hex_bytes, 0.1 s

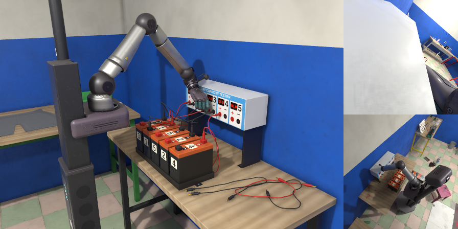R 159 459 1394, 11 99 -4, 40 -8 -91, 0, tips 18 37 105, 19 56 107, 7 45 62, -10 43 56, -22 42 51. Base. Camera 1502, -1 32 95, 100 2 0

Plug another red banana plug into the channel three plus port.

83B7F78078077FA836FF1800800800800800800800800800800800800800800800800800800
